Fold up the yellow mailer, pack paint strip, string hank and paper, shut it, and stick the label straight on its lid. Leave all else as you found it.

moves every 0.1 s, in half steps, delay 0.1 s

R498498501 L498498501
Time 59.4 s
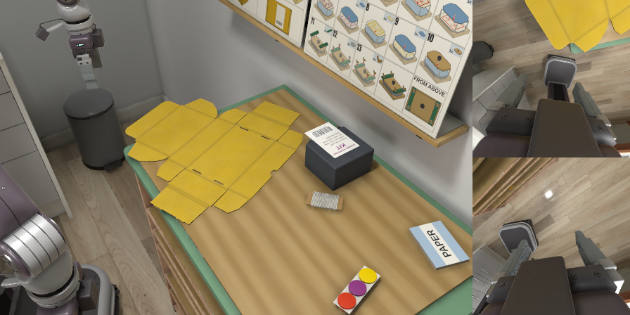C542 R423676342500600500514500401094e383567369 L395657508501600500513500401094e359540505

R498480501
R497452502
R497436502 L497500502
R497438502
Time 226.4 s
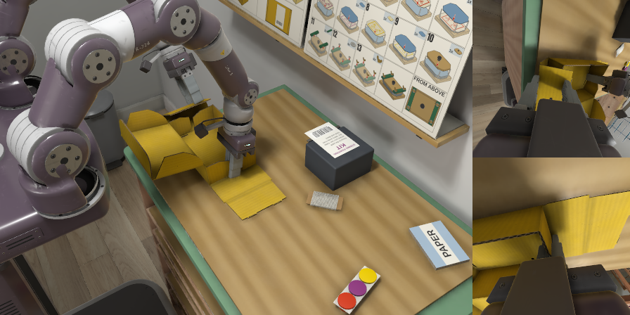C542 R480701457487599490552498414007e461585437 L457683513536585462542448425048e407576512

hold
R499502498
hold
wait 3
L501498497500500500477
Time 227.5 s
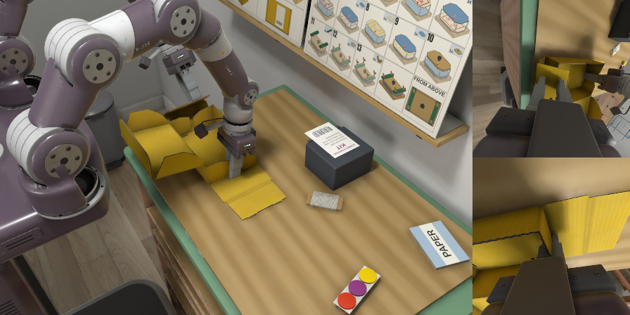C542 R480701457487599491552499414006e461585437 L457679512537585461541448425025e406573511

hold
hold
hold
hold
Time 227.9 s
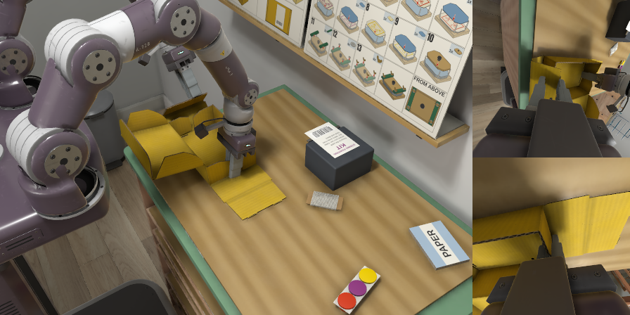C542 R480701457487599491552499415006e461585437 L458678512537585461541448425025e406572510

hold
hold
L499500503
L498500504
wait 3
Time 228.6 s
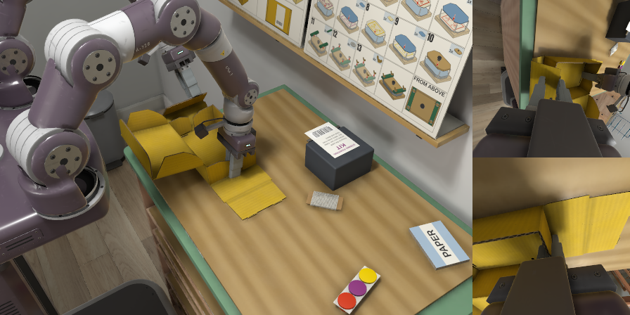C542 R480701457487599491552499415006e461585437 L457678513537585461541448425025e405572511

L487484516502500503515
L473472535506500508500
L461480553508500512500
L452496568508500516500
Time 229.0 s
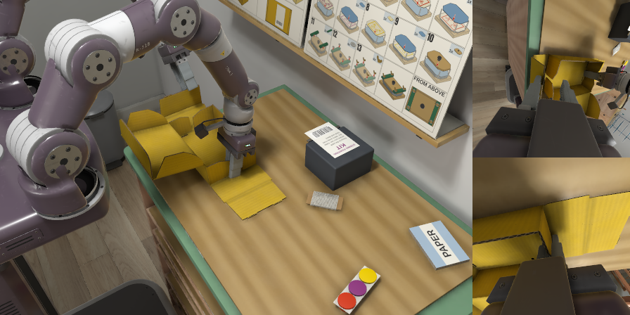C542 R480701457487599491552499415006e461585437 L453674518534587464543452424040e403570511

L449504575509502518500
L448504573511502517500
L455504562509502513500
L466502547508500512500
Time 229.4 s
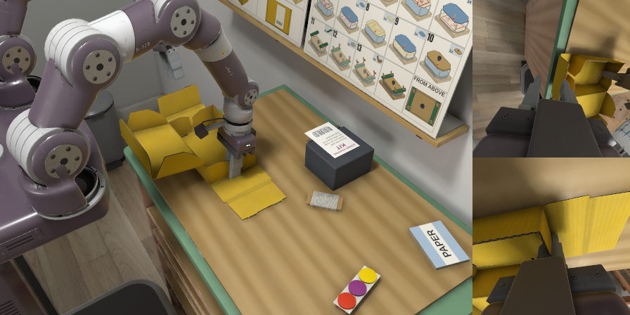C542 R480701457487599491552499415006e461585437 L443674533523592470548462421040e399569516

L482502527
L492502510
hold
hold
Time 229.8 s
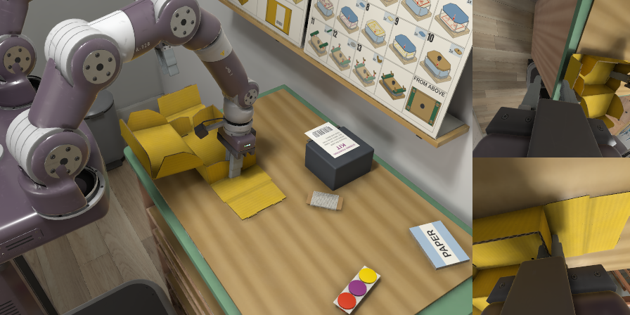C542 R480701457487599491552499415006e461585437 L439675538520594472549466420040e398569519

L502510496487500492500
L506526494476500485500
L503556498479500487500
L502578499488500493500
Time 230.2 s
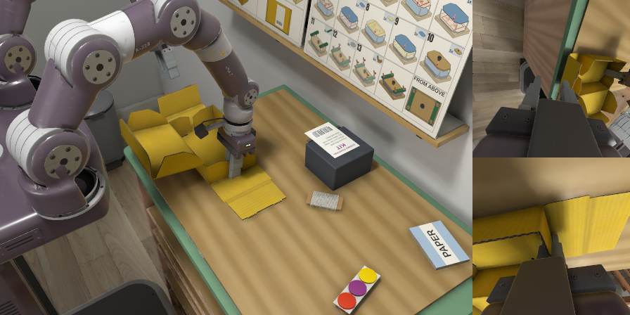C542 R480701457487599491552499415006e461585437 L440679537525589462547454424040e398573523

L505574489495500496500
L513554479
L521530467
L525510459499498498503
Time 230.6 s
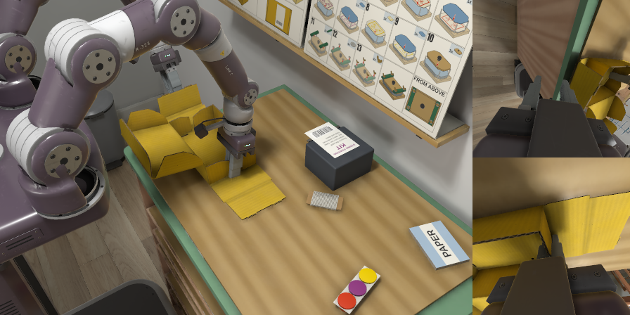C542 R480701457487599491552499415006e461585437 L443694532527587459545450426040e403586527

L524502460495498489500
L521502467489498481500
L522502468484496477500
L526498463481496475506
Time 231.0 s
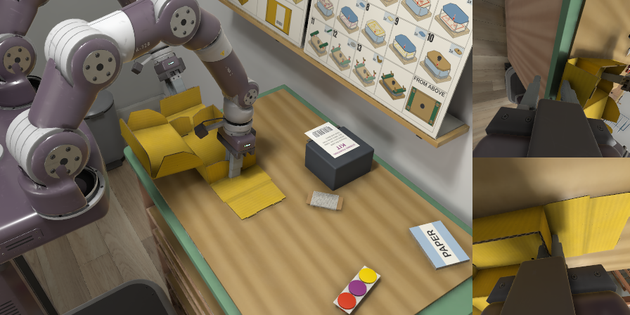C542 R480701457487599491552499415006e461585437 L447694525536581454541442429043e404587526

L527492461484498480500
L525488462487500487500
L525486459495500496500
L524482460504500502500
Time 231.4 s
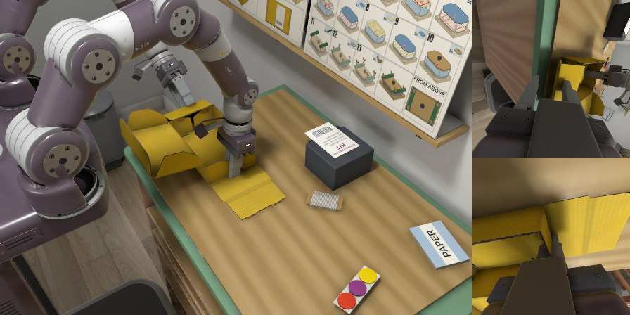C542 R480701457487599490552499415006e461586437 L453691517546571446534430437049e405589524

R492516498501500504500 L522480461513498508500
L522480464519498514497
R492516498 L518484469524500518500
L516492470527500523496
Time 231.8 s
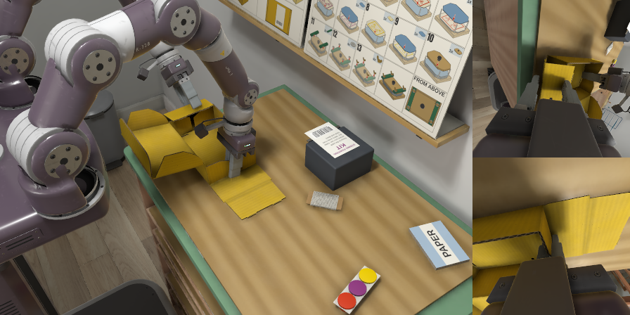C542 R480701457486599491552499415006e461585437 L457687510541579455539440431046e407582517

L516498470526502528500
L517502472521504532500
L513508479519504533500
L508514490519502533500
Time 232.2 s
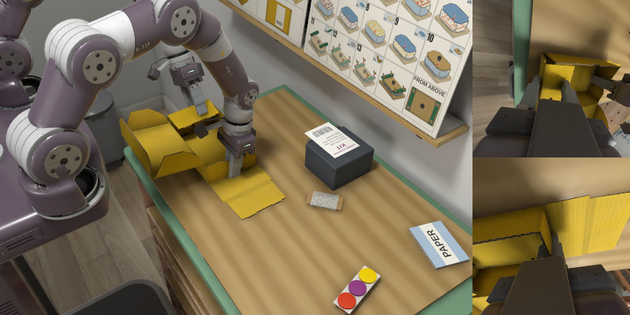C542 R480701457486599491552499414006e461585437 L460687504519594471549466420045e416575503

L504516495521502532500
L502518499521502532500
L500524500518502534500
L498528501516502535496
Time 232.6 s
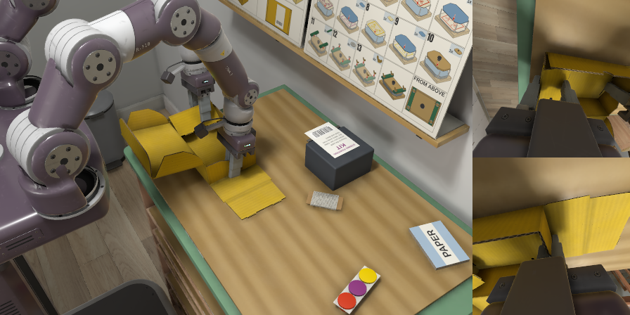C542 R480701457486599491552499414006e461585437 L461690503499599484553487416044e422577498

L498532504517502529500
L497530507518502519490
L494518509511502509490
L494510509504500502490
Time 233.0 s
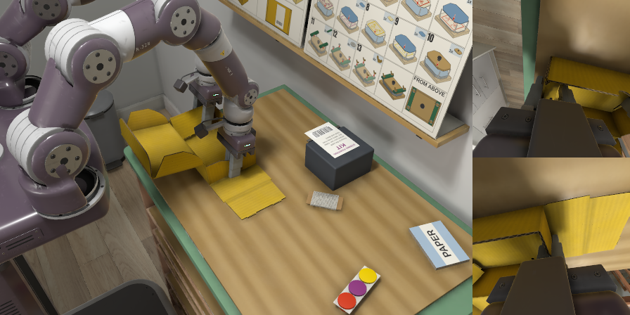C542 R480701457486599491552499414006e461585437 L461695504480598496553507415035e430585495

L491506511501500502490
L492502510501500502490
L493500507501500502490
L494498506501498502490
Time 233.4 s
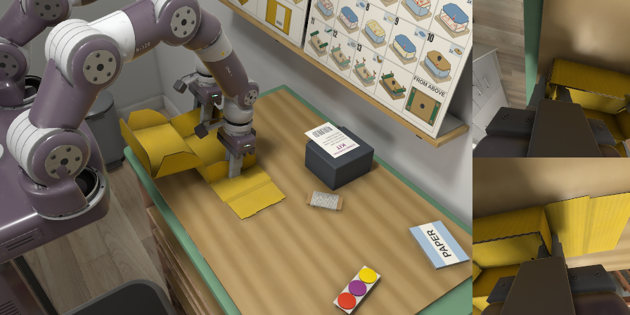C542 R480701457486599491552500415006e461585437 L460696505480598496552507415024e430586495

L494498506501498502490
L496500505503500501490
L496500505503500501490
L497500502504498502491
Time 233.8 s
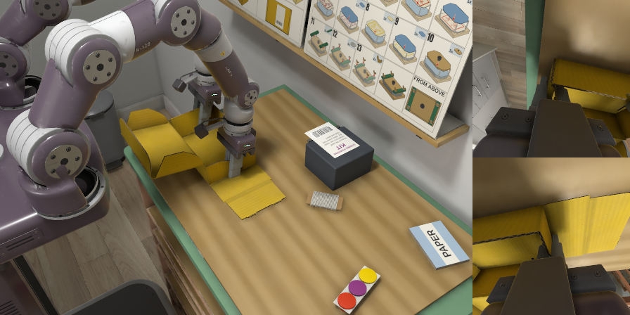C542 R480701457486599491552500415006e461585437 L460696505480598495552506415018e429586496

L497500502504498502491
L497500502504500502491
hold
hold
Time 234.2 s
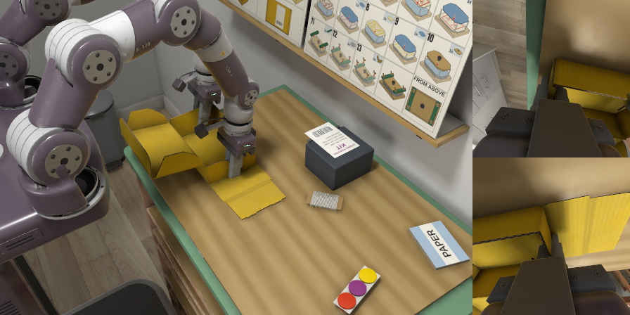C542 R480701457486599491552500415006e461585437 L460695506480598495552506415016e429586496

hold
hold
hold
hold
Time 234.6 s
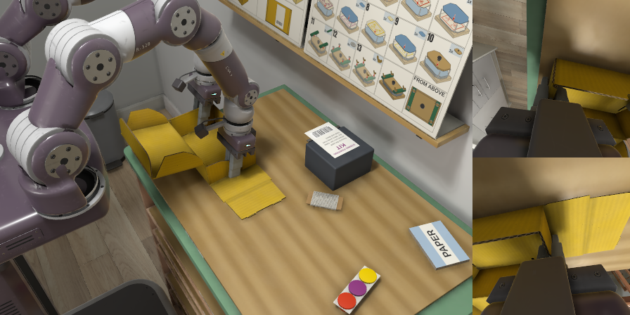C542 R480701457486599491552500414006e461585437 L459695506480598495552507415015e429586496

hold
hold
hold
hold
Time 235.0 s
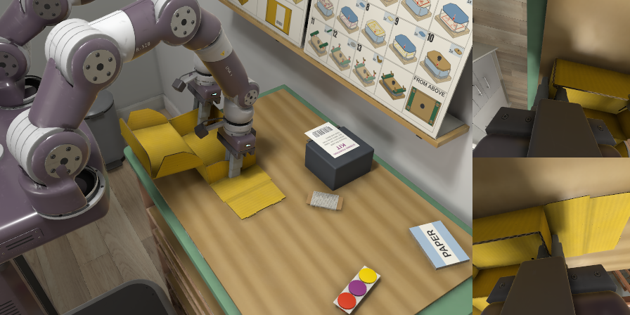C542 R480701457486599491552500414006e461585437 L459695506480598496552507415015e429586496

hold
hold
hold
hold
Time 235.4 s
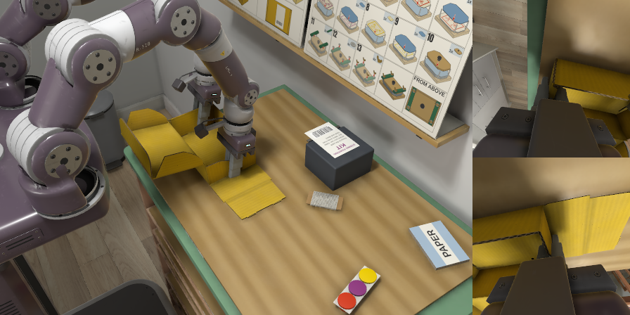C542 R480701457486599491552500414006e461585437 L459696506480598496552507415014e429586496

R492516498499500503523
hold
hold
hold
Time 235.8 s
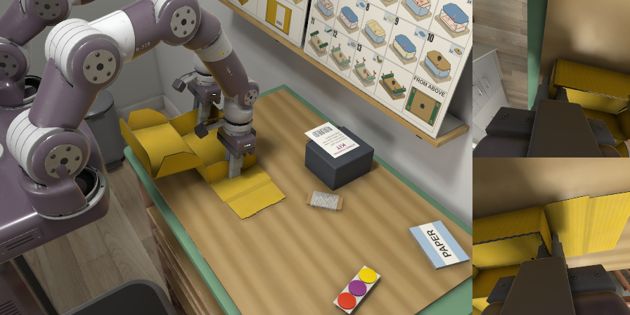C542 R480701457486599491552499414008e461585437 L459695506480598496552507415014e429586496

hold
hold
hold
hold
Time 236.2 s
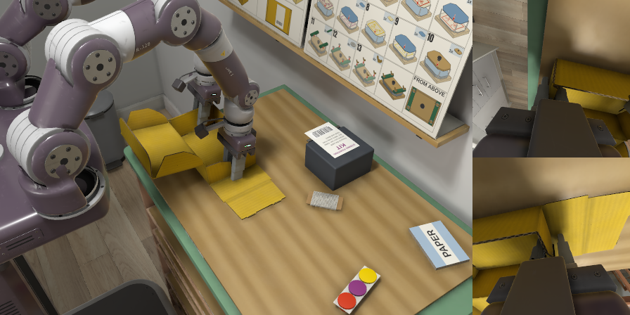C542 R480701457486599491551499414026e461585437 L459696506479598496552507415014e429586496

R491512501499502503500
R491490501500512507500
R491464501502522513500
R497436499503530515500
R496428498503534515496
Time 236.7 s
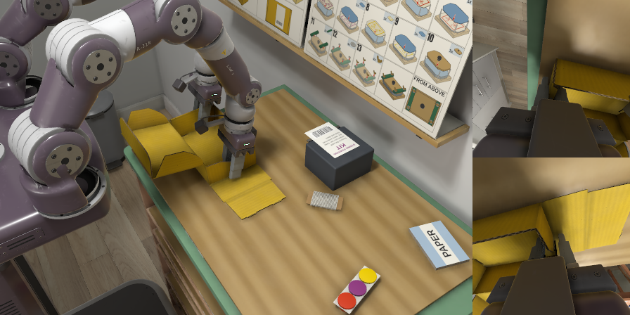C542 R480696458480598494541503409029e461581434 L460696506479598496552507415014e429585495

R494430502503536515500
R491438508504536517496
R484460516504534517500
R475480524503534515494
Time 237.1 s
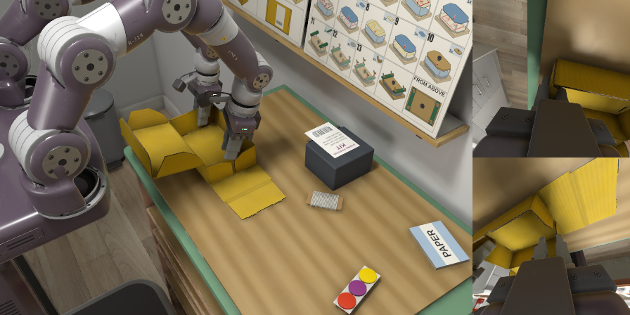C542 R479683458470595502518507402021e460575430 L459695506479598496552508415014e429585495

R469492533504534514500
R466498535504534514495
R464500536503536515500
R465500538503536515500
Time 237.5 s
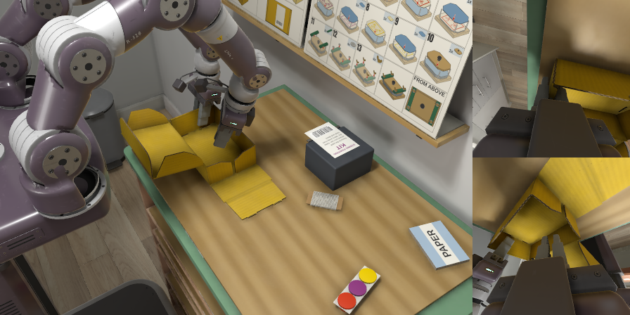C542 R473681465462591513491510401010e459574430 L460696506479598496552508415014e429585495

R467500537504534514500
R467498537504534514490
R467498537504536514500
R467500537504536514500
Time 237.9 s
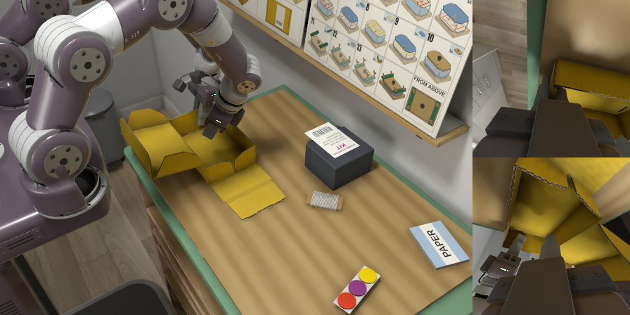C542 R465681473457587525464510407000e458575431 L460696506479598496552508415014e429585495

R467500537504534514500
R467498537504534514500
R467498537504536514500
R468500536504536514500
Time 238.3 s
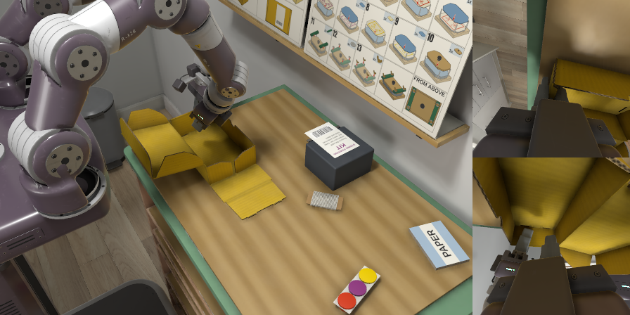C542 R458681481457581539440507420000e456575433 L460696506479598496552508415014e429585495

R470500537504536514500
R471500536504534514500
R470504534505526511500
R472508533503520508500
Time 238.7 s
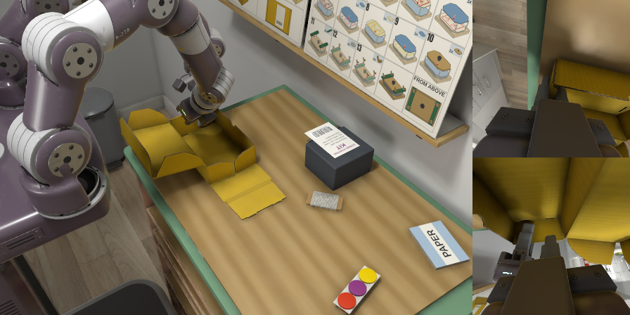C542 R452681489461576552421501439000e452576435 L460696506479598496552508415014e429585495

R476512533
R480516528
R488516515
R497514502
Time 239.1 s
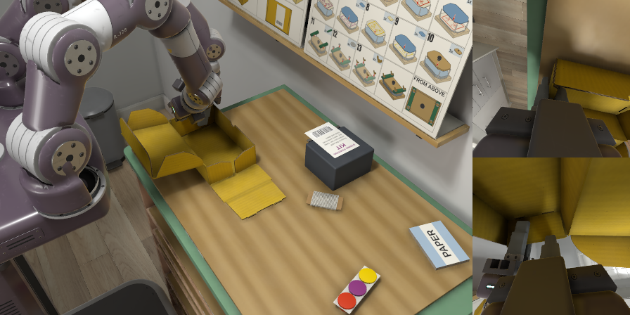C542 R446684497463574556416498446000e449579439 L459696506479598496552508415014e429585495

R499508498
R499508498
hold
hold
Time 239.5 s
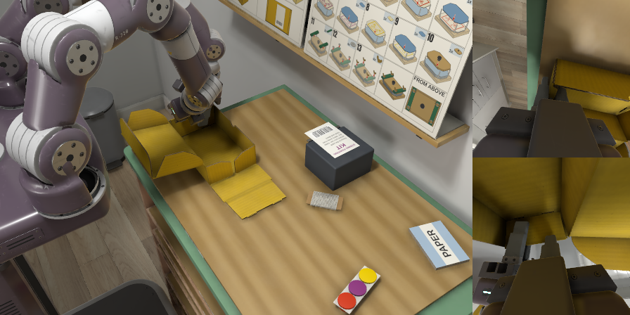C542 R446685497463573557416499446000e449580440 L460696506480598496552507415014e430586495

R496514498 L499498498501498502508
R496522498 L499500498
R496528498 L499502498
R495534496 L499504498502500499508
hold
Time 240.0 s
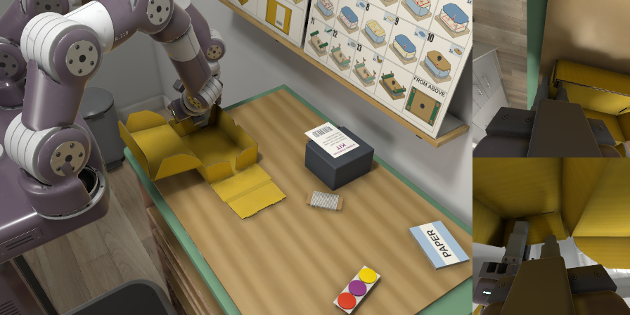C542 R446685497463572558416500446000e450581440 L460696506479598496552508415015e430586496

R495534496 L499504498
hold
hold
hold
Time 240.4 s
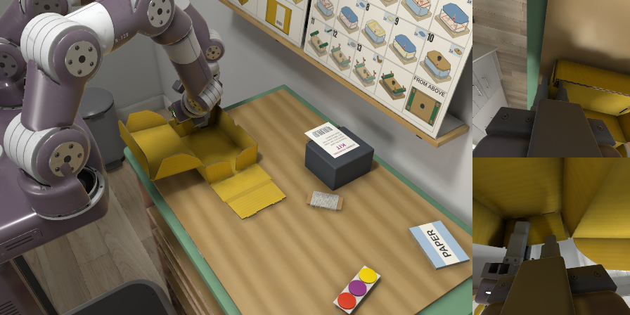C542 R446686497462571559416500446000e450582440 L459696506480598496552508415015e430586496

R493532500492500498500
hold
hold
hold
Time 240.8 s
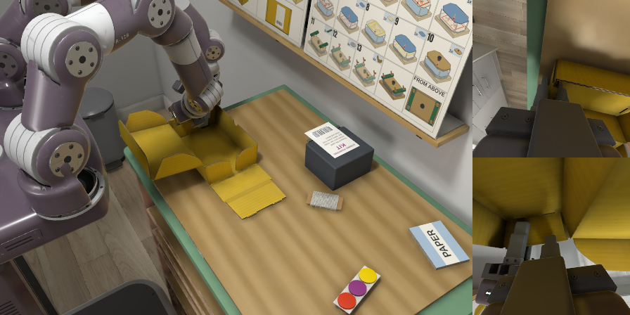C542 R446686497462571559416500446000e450582440 L459696506480598496552508415016e430586496

hold
hold
R493530500
hold
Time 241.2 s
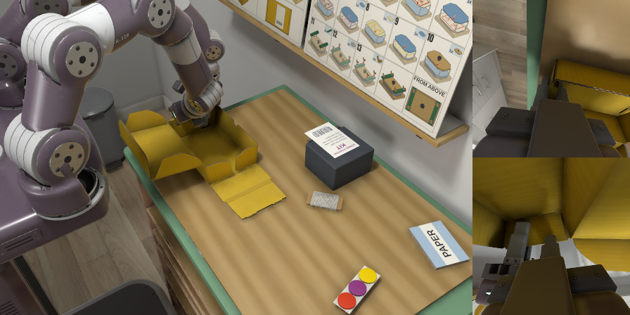C542 R446686497462571559416500446000e450582440 L459696506480598496552508415016e430586496

hold
hold
hold
hold
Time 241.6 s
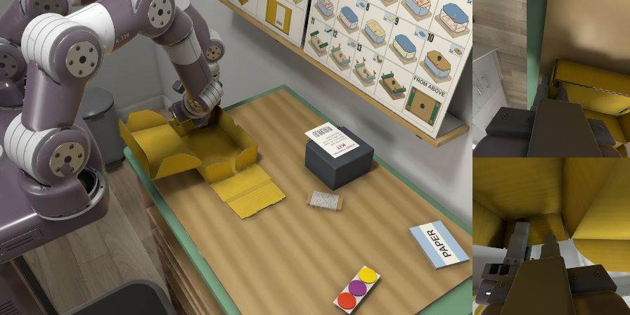C542 R446686497462571559416500446000e450582440 L459696506480598496552508415016e430586496

R495508496 L500502500501500502490
R499486491491500497500
R507468481486500493500
R518460466482500488500
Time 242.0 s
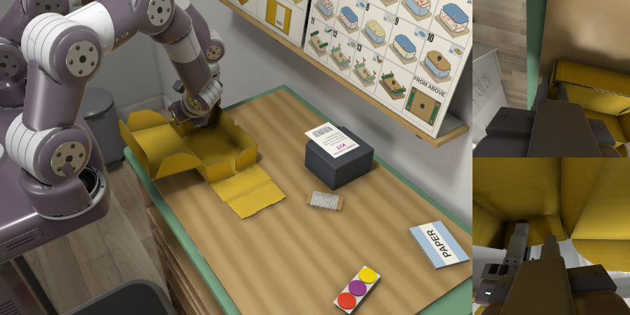C542 R447684496463574556416499446000e448577438 L460696506480598496552507415015e430586495

R527468453477498484500
R534476446474492483500
R540488444482482483500
R546496443490470485500
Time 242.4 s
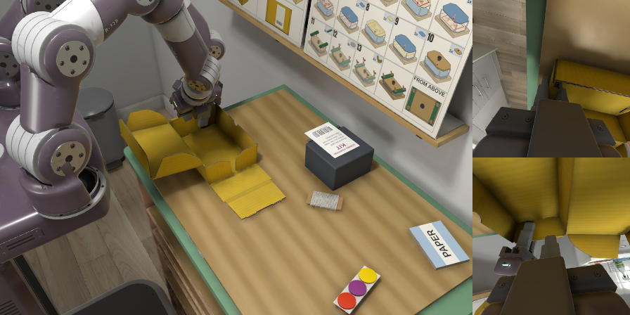C542 R454678486471586543418500443000e448568433 L460696506480598496552507415015e430586496

R549502441493466486500 L499506498
R549504441494464487500 L499508498
R550504442494464487500
R552504441494464487500
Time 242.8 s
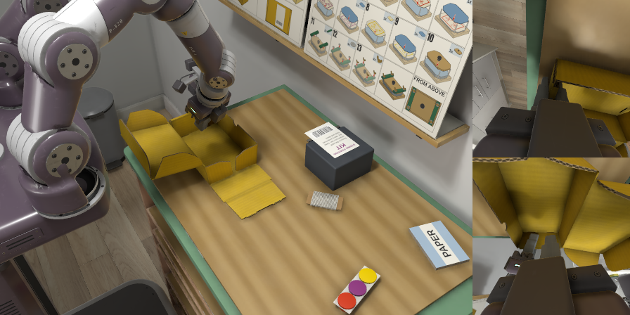C542 R464678474470590532435505425000e454568429 L460696506480598496552507415015e430586496

R552504441494464487500
R554504440494464487500
R554504440494464487500
R552504441493464486500
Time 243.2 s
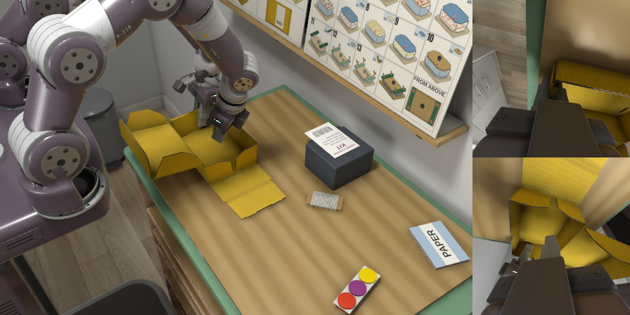C542 R474679464471593522454507411000e458569426 L460696506480598496552507415015e430586496

R552504441493464486500
R555504442494464487500
R555504442494464487500
R554502440496464486500
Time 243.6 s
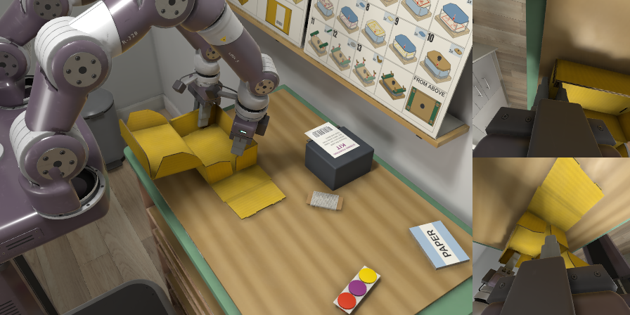C542 R487680450477597511483507402000e463570421 L460696506480598496552507415015e430586496

R554502440496464486500
R555504442493464486500
R553506446493464486500
R549510448494464487500
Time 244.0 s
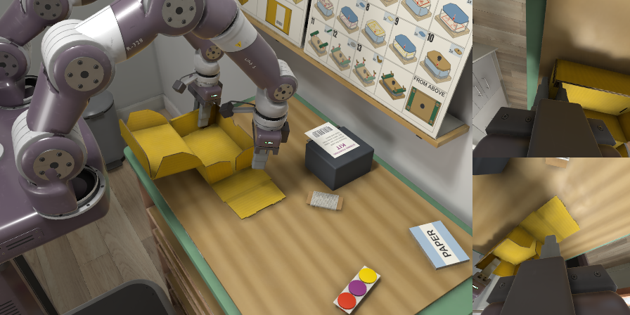C542 R499680438484599502510504401000e466572417 L460696506480598496552507415015e430586496

R543522452496464486500
R537536461498464487500
R524556474499466488500
R510574486502468489500
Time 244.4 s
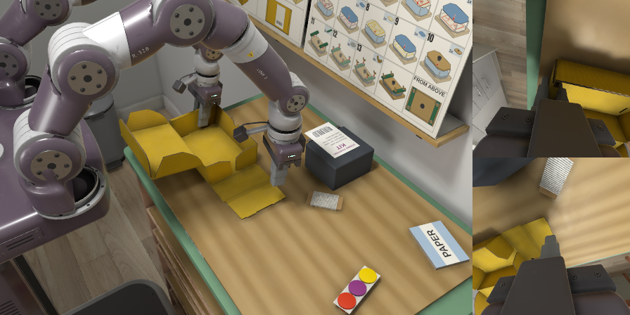C542 R507685430492600498533501406000e469575415 L460696506480598496552507415015e430586496

R503570493503474491500
R499556496502480492500
R499534498501488494500
R499518498
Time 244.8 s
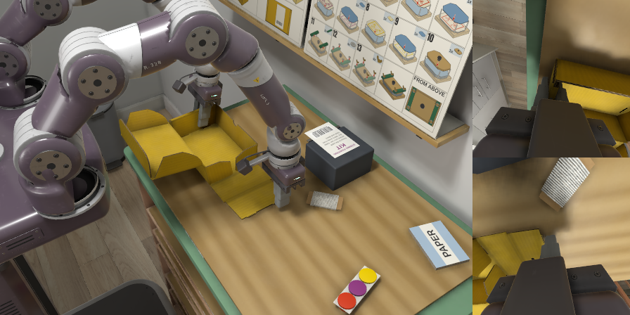C542 R509699429499600499551500414000e474583416 L460697506480598496552507415015e430586496

R499512498
R498510501
R496508505
R492506513
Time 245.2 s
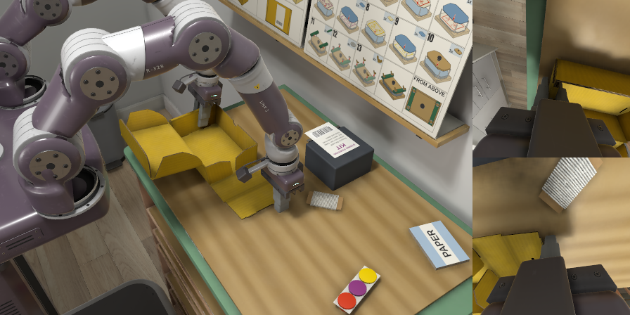C542 R509702429500600499552499415000e474585416 L460697506480598496552507415015e430586496

R488506518 L499508498
R488506518
R490506514
hold
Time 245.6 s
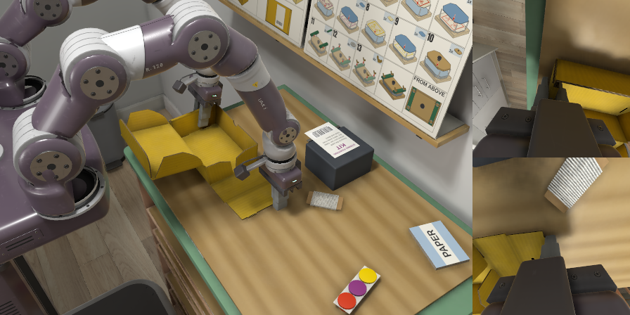C542 R508702430501600499552499415000e474585417 L460697506480598496552507415015e430586496

hold
R492502510
R493496512502498503500
R492486513
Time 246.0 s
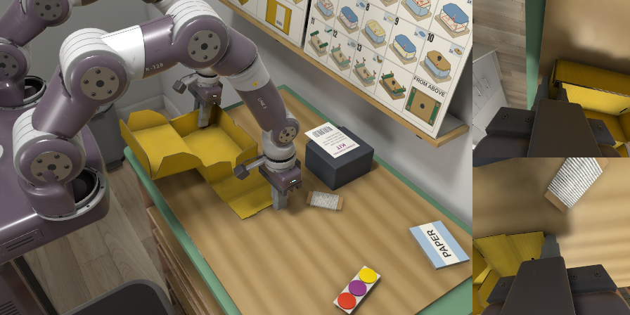C542 R508702430501600498552498415000e473585418 L460697506480598496552507415015e430586496

R492478513
R488472515
R486470519505500504500
R482470527512500507500
